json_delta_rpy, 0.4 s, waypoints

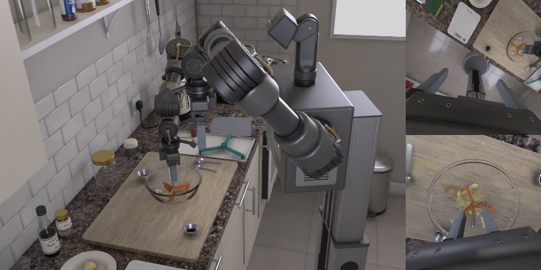R 472 -183 121, 0 0 -100, -15 99 0, 36. L 362 138 464, 0 0 -100, 0 -100 0, 110. Base. Camera 367 1242 1063, -1 -88 -48, -100 3 -5

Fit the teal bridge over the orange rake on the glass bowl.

{"right": {"position": {"x": -16.4, "y": -27.5, "z": 39.3}, "rotation": {"roll": 0.1, "pitch": 0.0, "yaw": 3.0}, "grip": 0.45}}
